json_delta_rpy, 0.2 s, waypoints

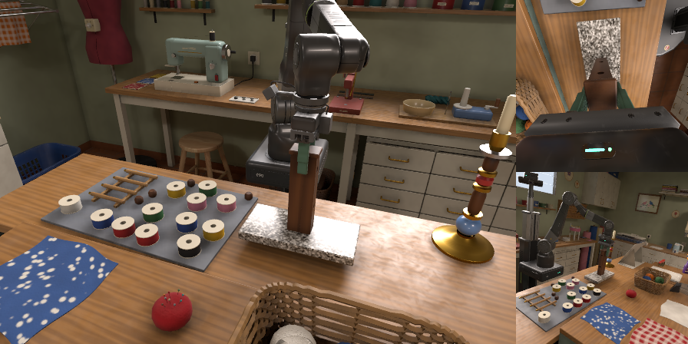R 537 147 223, 0 0 -100, -100 5 0, 44. Base. Camera 1212 255 570, -84 -27 -48, -31 95 0

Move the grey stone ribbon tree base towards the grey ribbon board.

{"arm": {"position": {"x": -3.1, "y": -9.8, "z": 0.2}, "rotation": {"roll": 0.0, "pitch": 0.1, "yaw": 0.0}, "grip": 0.31}}
